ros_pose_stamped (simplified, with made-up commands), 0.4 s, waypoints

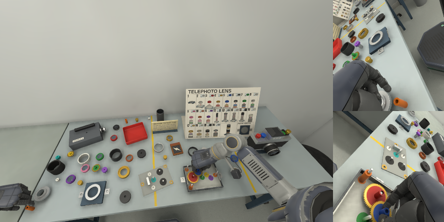R 347 -186 48, 0 0 -100, 3 100 0, 1, tips 15 34 124, 17 56 125, 6 45 63, -10 43 56, -22 42 51. L 285 546 54, 0 0 -100, -15 99 0, 21, tips 15 -21 124, 15 -72 126, 7 -43 74, -10 -41 66, -21 -39 59. Base. Camera 113 -8 701, 70 -8 -71, -11 -99 0
right_pose: {position: {x: 0.3470, y: -0.1858, z: 0.0481}, orientation: {x: 0.015, y: 1.000, z: -0.001, w: 0.001}}
right_gripper: {position: 0.0011}
right_thumb: {thumb_x: 0.0149, thumb_y: 0.0344, thumb_z: 0.1239}
right_index: {index_x: 0.0166, index_y: 0.0559, index_z: 0.1248}
right_middle: {middle_x: 0.0064, middle_y: 0.0450, middle_z: 0.0629}
right_ring: {ring_x: -0.0099, ring_y: 0.0433, ring_z: 0.0559}
right_little: {little_x: -0.0219, little_y: 0.0417, little_z: 0.0507}
left_pose: {position: {x: 0.2854, y: 0.5456, z: 0.0541}, orientation: {x: -0.075, y: 0.997, z: 0.000, w: 0.002}}
left_gripper: {position: 0.0214}
left_thumb: {thumb_x: 0.0154, thumb_y: -0.0214, thumb_z: 0.1241}
left_index: {index_x: 0.0148, index_y: -0.0723, index_z: 0.1257}
left_middle: {middle_x: 0.0067, middle_y: -0.0432, middle_z: 0.0741}
left_ring: {ring_x: -0.0101, ring_y: -0.0407, ring_z: 0.0660}
left_little: {little_x: -0.0212, little_y: -0.0395, little_z: 0.0593}
base: {forward: 0.0000, left: 0.0000, turn_left: 0.000}

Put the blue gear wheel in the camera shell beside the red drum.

right_pose: {position: {x: 0.3469, y: -0.1859, z: 0.0457}, orientation: {x: 0.016, y: 1.000, z: -0.001, w: 0.002}}
right_gripper: {position: 0.0000}
right_thumb: {thumb_x: 0.0164, thumb_y: 0.0443, thumb_z: 0.1210}
right_index: {index_x: 0.0174, index_y: 0.0468, index_z: 0.1217}
right_middle: {middle_x: 0.0063, middle_y: 0.0445, middle_z: 0.0630}
right_ring: {ring_x: -0.0101, ring_y: 0.0432, ring_z: 0.0557}
right_little: {little_x: -0.0213, little_y: 0.0412, little_z: 0.0510}
left_pose: {position: {x: 0.2852, y: 0.5456, z: 0.0543}, orientation: {x: -0.075, y: 0.997, z: 0.000, w: 0.002}}
left_gripper: {position: 0.0217}
left_thumb: {thumb_x: 0.0152, thumb_y: -0.0204, thumb_z: 0.1244}
left_index: {index_x: 0.0147, index_y: -0.0721, index_z: 0.1257}
left_middle: {middle_x: 0.0066, middle_y: -0.0433, middle_z: 0.0738}
left_ring: {ring_x: -0.0101, ring_y: -0.0406, ring_z: 0.0661}
left_little: {little_x: -0.0212, little_y: -0.0396, little_z: 0.0587}
base: {forward: 0.0001, left: -0.0001, turn_left: 0.000}
